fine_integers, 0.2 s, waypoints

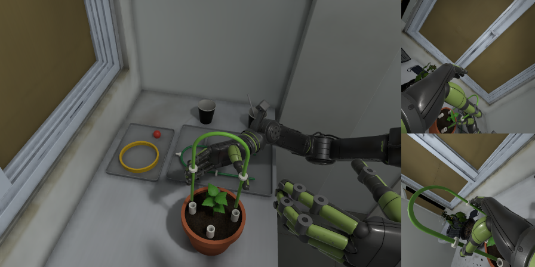R 553 -225 264, 31 95 1, 95 -31 -5, 96, tips 1 -17 118, 24 112 120, 3 110 121, -15 112 116, -28 116 94. L 472 -39 497, 25 -96 -10, -97 -25 -5, 96, tips 15 12 123, 21 -106 124, 4 -106 125, -13 -107 122, -28 -104 102. Base. Camera 671 154 781, -14 -71 -69, -99 15 4
55261,-22506,26428,-14483,-9946,-14123,9600,89,-1692,11831,2400,11173,11952,280,10972,12085,-1527,11243,11637,-2832,11576,9357,47152,-3939,49692,14627,-11890,13717,9600,1502,1199,12308,2112,-10564,12424,395,-10618,12530,-1257,-10691,12154,-2815,-10436,10223,0,0,0

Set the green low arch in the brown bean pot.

55056,-22160,25521,-14552,-9784,-14142,9600,33,331,12340,2449,10577,12150,286,10340,12152,-1619,10568,11856,-2784,11729,9273,47213,-4031,49606,14615,-11887,13731,9600,1502,1195,12310,2112,-10562,12425,395,-10616,12531,-1257,-10692,12153,-2815,-10435,10223,-17,9,1
